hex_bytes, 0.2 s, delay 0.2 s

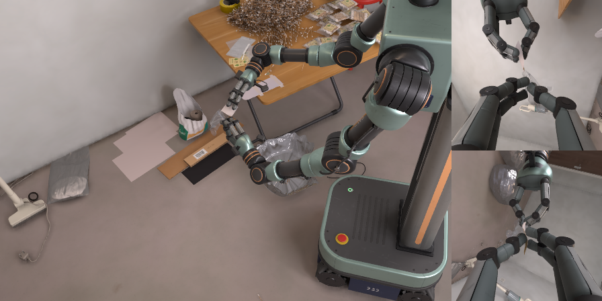R -91 1152 1225, -52 29 -80, 14 -90 -42, 0, tips 0 -8 145, 12 6 145, -12 6 145. L -117 1174 1163, -52 -24 82, -23 96 13, 0, tips 0 9 146, 12 -3 144, -12 -3 143. Camera 1853, -7 75 66, 100 10 0

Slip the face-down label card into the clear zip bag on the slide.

7F47F681F81B79C7FEFFF800800800800800800800800800800800800800800800FFF800800800800800800800800800
